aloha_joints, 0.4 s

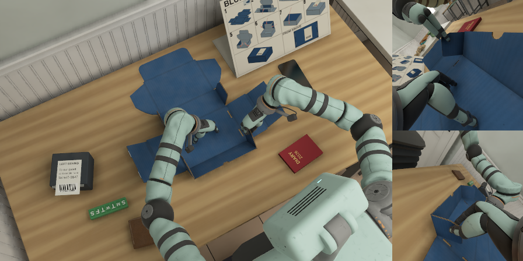R joints 55 46 -32 100 118 -96 -9, 489 -122 83, -2 0 -100, 3 100 0, 0, tips 14 35 104, 14 45 105, 5 37 54. L joints 70 22 -45 62 106 -86 -26, 568 -3 14, 0 4 -100, 2 100 4, 52, tips 13 5 105, 12 -84 105, 5 -37 63. Torso joints 196. Base. Camera 80 271 1323, 37 -18 -91, -47 -88 -2
[1.226, 0.386, -0.792, 1.091, 1.855, -1.493, -0.455, 0.65, 0.013, 0.005, 0.105, 0.012, -0.084, 0.105, 0.005, -0.037, 0.063, 0.959, 0.809, -0.562, 1.741, 2.053, -1.684, -0.158, 0.00, 0.014, 0.035, 0.104, 0.014, 0.045, 0.105, 0.005, 0.037, 0.054, 0.196, 0.000, 0.000, 0.000]

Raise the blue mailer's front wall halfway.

[1.232, 0.373, -0.808, 1.069, 1.842, -1.500, -0.453, 0.63, 0.013, 0.005, 0.105, 0.015, -0.081, 0.105, 0.005, -0.037, 0.063, 1.081, 0.712, -0.614, 1.399, 2.168, -1.772, -0.262, 0.00, 0.014, 0.048, 0.099, 0.016, 0.033, 0.100, 0.005, 0.038, 0.053, 0.196, 0.000, 0.000, 0.000]
